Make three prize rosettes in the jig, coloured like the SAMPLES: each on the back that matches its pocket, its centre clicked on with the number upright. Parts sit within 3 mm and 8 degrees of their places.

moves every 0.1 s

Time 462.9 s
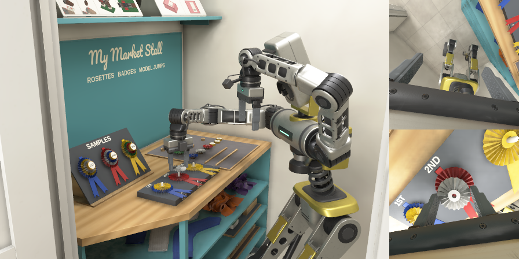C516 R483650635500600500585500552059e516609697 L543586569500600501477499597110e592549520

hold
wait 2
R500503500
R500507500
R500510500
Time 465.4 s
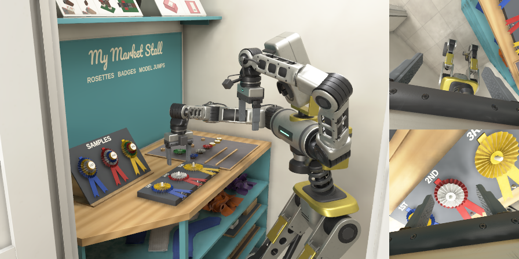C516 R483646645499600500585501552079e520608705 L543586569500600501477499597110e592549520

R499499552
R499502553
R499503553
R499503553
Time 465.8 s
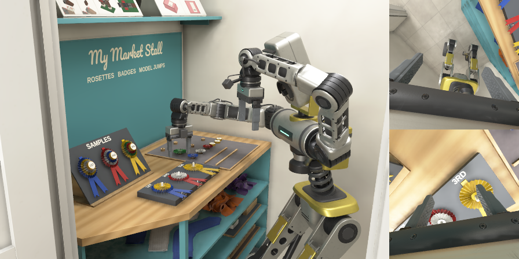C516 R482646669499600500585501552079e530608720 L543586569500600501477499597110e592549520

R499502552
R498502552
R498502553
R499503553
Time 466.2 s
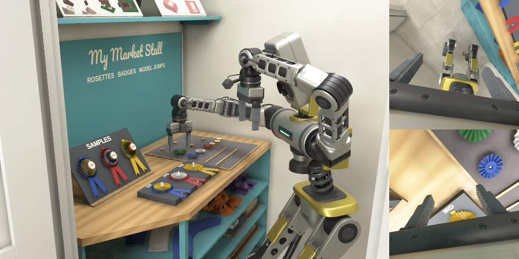C516 R482647692499600500585501552079e541608731 L543586569500600501477499597110e592549520

R499503551
R498503549
R499504542
R499506534
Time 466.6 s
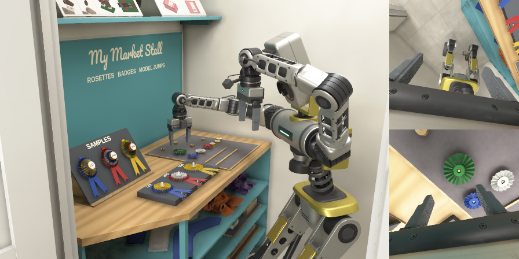C516 R482649713500600500585501552079e549608736 L543586569500600501477499597110e592549520

R499508522
R500510511
R500507505
hold
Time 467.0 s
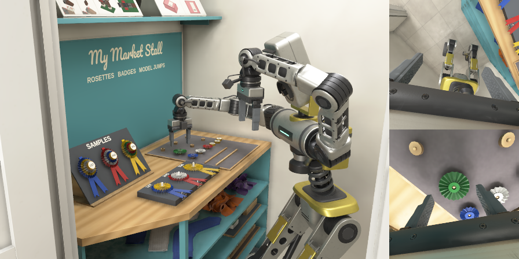C516 R482652720500600500585500552079e551608737 L543586569500600501477499597110e592549520

hold
hold
R500505499
R500510499
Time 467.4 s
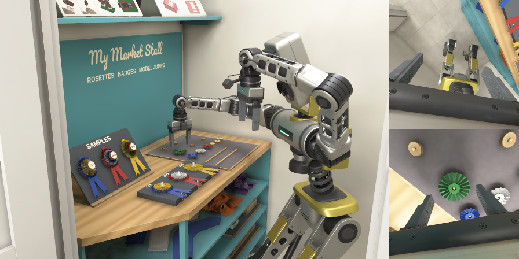C516 R482654720499600500585500552079e551608737 L543586569500600501477499597110e592549520

R500514500
R500516500
R500514500
R500510500
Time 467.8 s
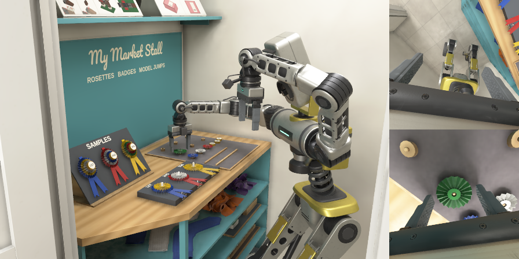C516 R482660720500600500585500552079e552609737 L543586569500600501477499597110e592549520

R500505500e500496501
Re499496500
hold
hold
R500500500500500500479
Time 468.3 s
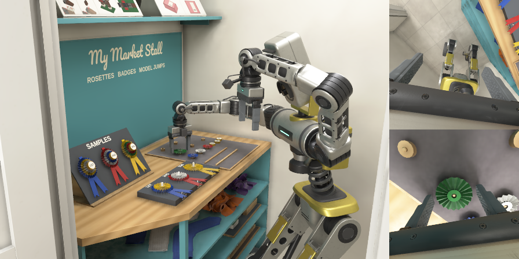C516 R482660720500600500585500552079e552608738 L543586569500600501477499597110e592549520

hold
hold
hold
hold
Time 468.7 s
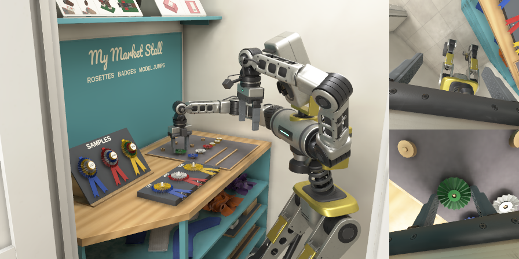C516 R482660720500600500585500552060e552608738 L543586569500600501477499597110e592549520

hold
hold
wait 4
R500496500
R500487499
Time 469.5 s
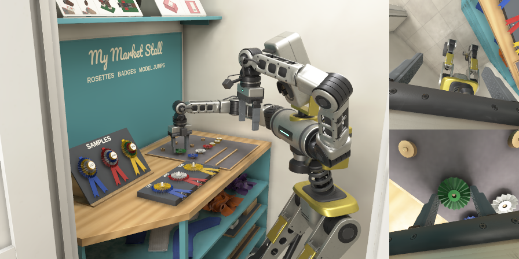C516 R482659720500600500585500552058e552608738 L543586569500600501477499597110e592549520

R501478494
R504471486
R508473474
R511482461
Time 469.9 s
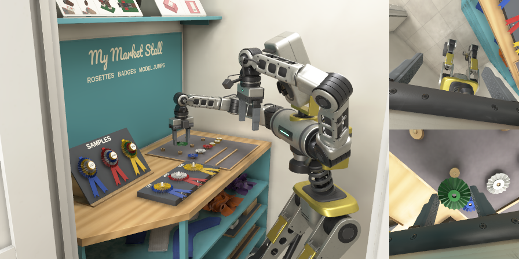C516 R484648711499600500585501552058e551607737 L543586569500600501477499597110e592549520

R514491452
R515497450
R515499450
R515500450
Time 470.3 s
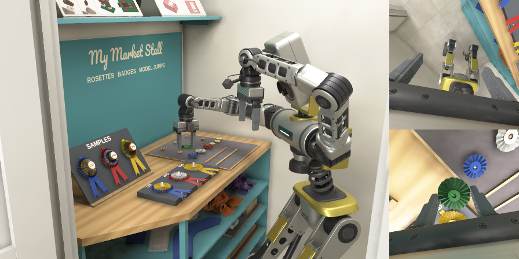C516 R490646689499600501585500552058e546607734 L543586569500600501477499597110e592549520

R514500450
R514499452
R513500457e479499482
R511503463e483498485
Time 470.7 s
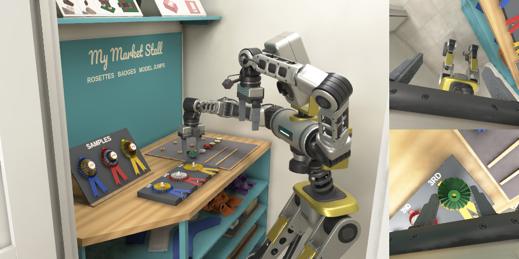C516 R496646669499600501585500552058e537608727 L543586569500600501477499597110e592549520

R508506473e487501487
R504509485
R502508493
R501504498
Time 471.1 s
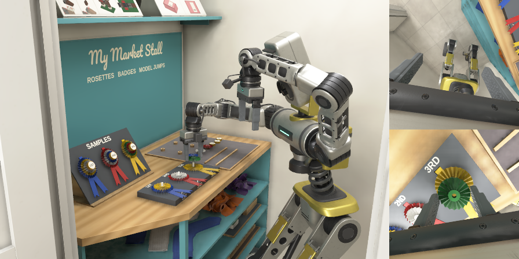C516 R498649662500600500585500552058e533609724 L543586569500600501477499597110e592549520

hold
hold
R499504500
R499508500
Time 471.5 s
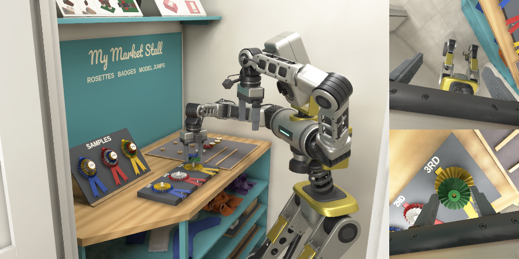C516 R498651662500600500585500552058e533609724 L543586569500600501477499597110e592549520

R500510500
R500509501
R500512500
R500514500
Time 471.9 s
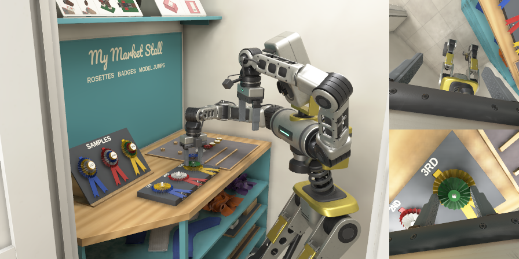C516 R498656662500600500585500552058e534611724 L543586569500600501477499597110e592549520

R500509500
hold
hold
R500500500500500500514
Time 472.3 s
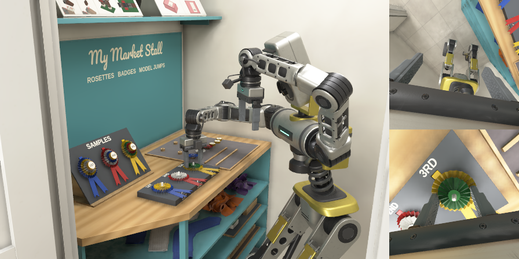C516 R498657662500600500585500552063e534612724 L543586569500600501477499597110e592549520

hold
hold
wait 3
R500491500
R500482502
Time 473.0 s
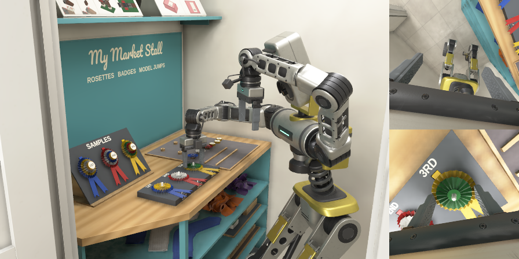C516 R498656662500600500585500552072e534611724 L543586569500600501477499597110e592549520

R502476511
R504474523
R506482537
R507493546
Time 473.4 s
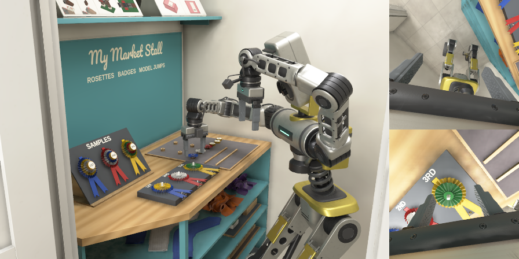C516 R499646672499600500585501552072e540608730 L543586569500600501477499597110e592549520

R507500551
R507502551
R508503551
R508504551
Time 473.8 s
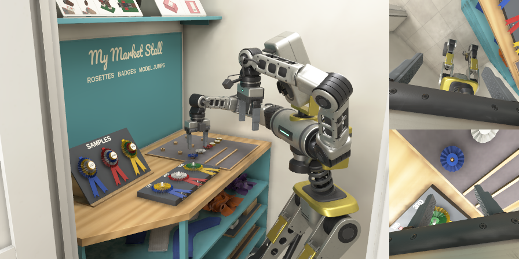C516 R503647695500600500585500552072e557606740 L543586569500600501477499597110e592549519

R507504550
R507504548
R506505541
R505507532
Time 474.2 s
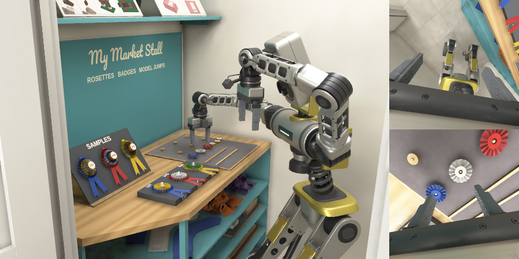C516 R506648716500600500585501552072e572603745 L543586569500600501477499597110e592549519

R503509520
R501510511
hold
R500502501
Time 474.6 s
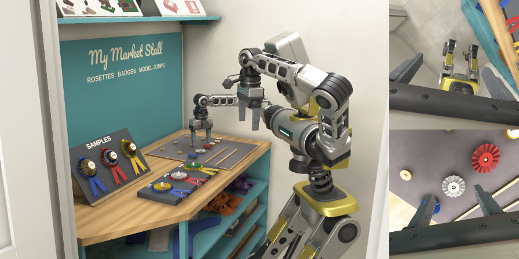C516 R507652722500600500585500552072e575602745 L543586569500600501477499597110e592549519

hold
hold
R500509499500500500490
R499518500
R499519500
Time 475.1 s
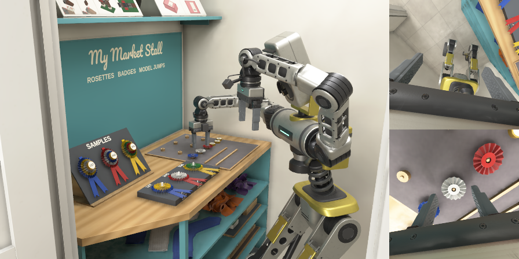C516 R507656722500600500585500552062e575602745 L543586569500600501477499597110e592549520

R499516500
R500509500
R500503500
hold
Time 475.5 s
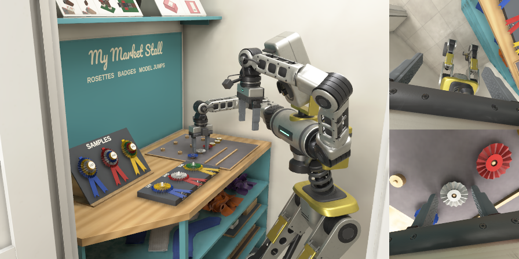C516 R507660722500600500585500552062e575602745 L543586569500600501477499597110e592549520

hold
R500500500500500500479
hold
hold
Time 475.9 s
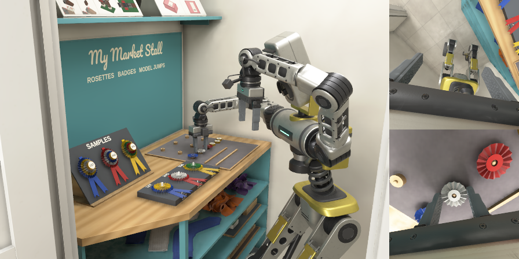C516 R507661722500600500585500552045e575602745 L543586569500600501477499597110e592549520

hold
hold
hold
R500491500
R500482498
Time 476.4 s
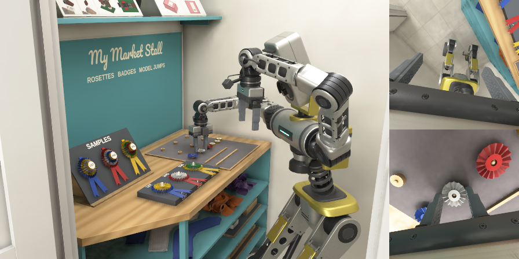C516 R507659722500600500585500552043e575602745 L543586569500600501477499597110e592549520

R497474490
R493471479
R488478466
R485488455
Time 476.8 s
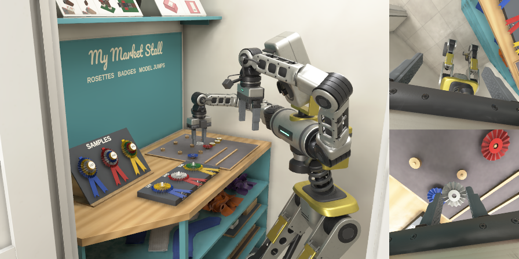C516 R504648713499600500585500552043e568604744 L543586569500600501477499597110e592549520

R483495450
R483499449e458505483 Le499500500
R483500450
R483499450
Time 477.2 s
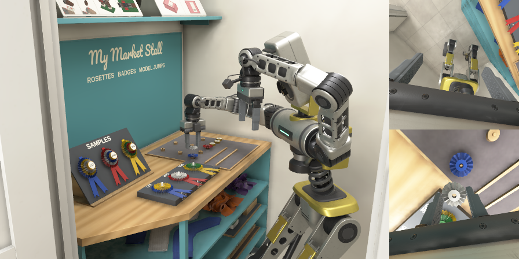C516 R496647690500600500585500552043e550607736 L543586569500600500477500597110e592549519

R484500450
R483500450
R483500450
R483500449
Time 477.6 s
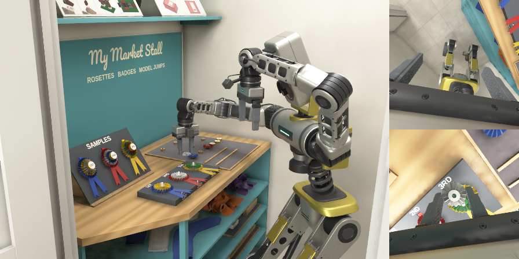C516 R488647668500600500585500552043e532609723 L543586569500600500477499597110e592549519

R483499449
R484499450
R484499450
R483500450
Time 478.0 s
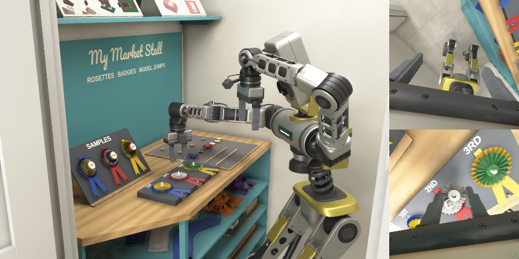C516 R481646645500600500585500552043e519609704 L543586569500600500477500597110e592549519

R483500450
R483499450
R484499451
R484500453
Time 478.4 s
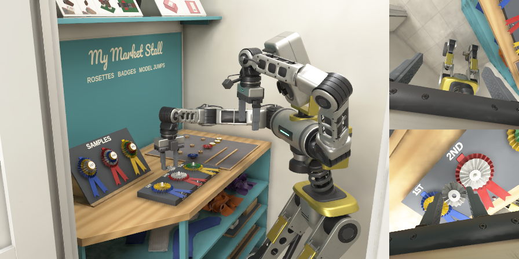C516 R473646623500600500585500552043e512607681 L543586569500600500477500597110e592549519

R486502459
R489505467
R492508479
R495509489
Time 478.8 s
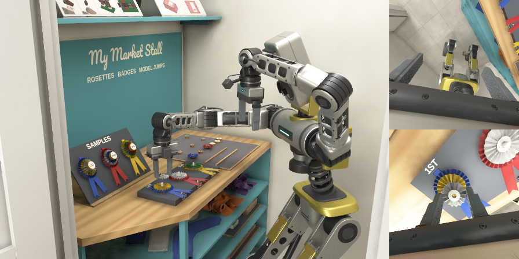C516 R468648608500600500585500552043e512605664 L543586569500600501477499597110e592549519

R498506496
hold
hold
R500504500
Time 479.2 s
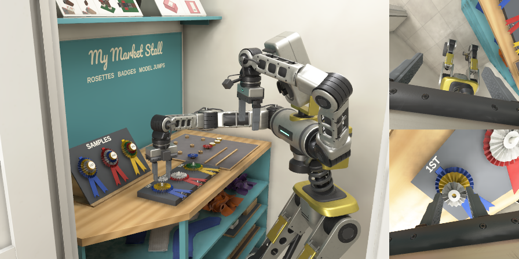C516 R468650607500600500585500552043e512606663 L543586569500600501477499597110e592549519

R500508500
R500510500
R500509500
R500509500
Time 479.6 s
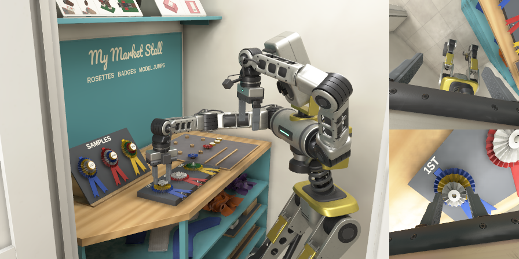C516 R468653607500600500585500552043e512608664 L543586569500600501477499597110e592549519

R500509500
hold
hold
R500500501
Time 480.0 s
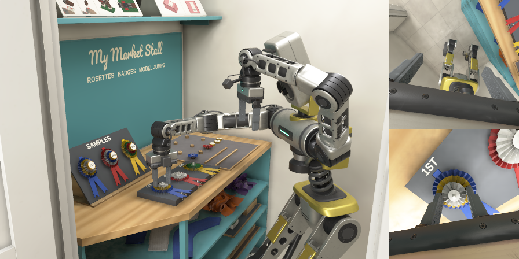C516 R468656607500600500585500552043e512609664 L543586569500600501477499597110e592549519

hold
hold
R500500500500500500513
hold
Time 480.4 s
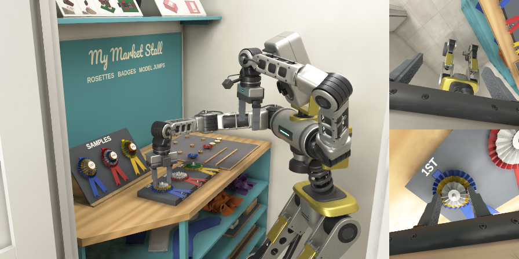C516 R468656608500600500585500552056e512609664 L543586569500600501477499597110e592549519

hold
hold
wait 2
R500491500500500500506
R501482503
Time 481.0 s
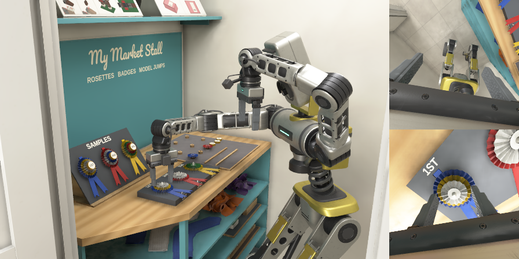C516 R468653608500600500585500552062e512608664 L543586569500600501477499597110e592549519

R504477514
R508477528
R512485540
R514495549
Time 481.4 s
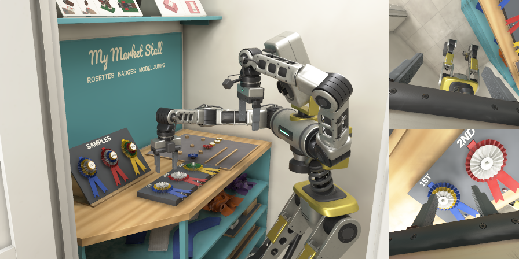C516 R472645622499600500585501552062e512606677 L543586569500600501477499597110e592549519

R515500552500500499500
R516502552
R516503552
R516503552
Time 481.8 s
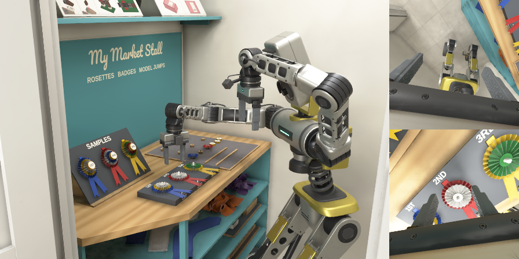C516 R479646645499600500585501552062e517608700 L543586569500600501477499597110e592549519

R515502552e524499547
R515502552
R515502552
R515502551
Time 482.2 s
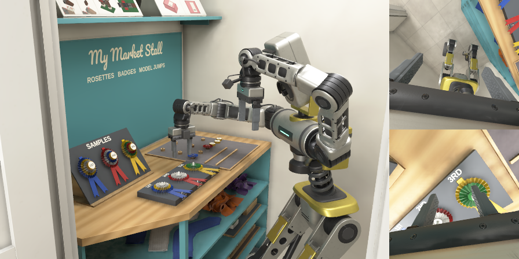C516 R486647668499600500585501552062e530608720 L543586569500600501477499597110e592549520

R515502551
R516502551
R515502551
R514503549
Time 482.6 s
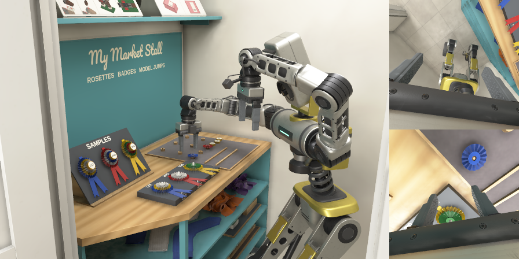C516 R493648691500600500585501552062e546608734 L543586569500600501477499597110e592549520

R512504542
R510506534
R507509522
R503510511
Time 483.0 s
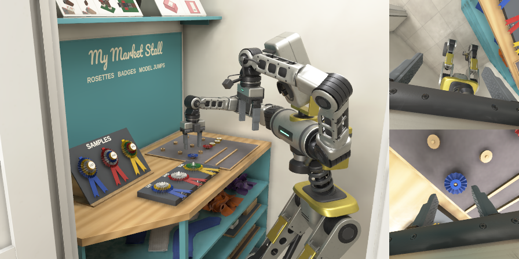C516 R497651703500600500585500552062e558606740 L543586569500600501477499597110e592549520

R501507505
hold
hold
hold
R500509500
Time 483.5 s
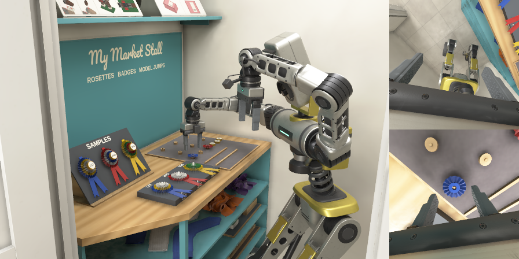C516 R497652704500600500585500552062e559606741 L543586569500600501477499597110e592549520

R500518500
R500520500
R500516500
R501509500
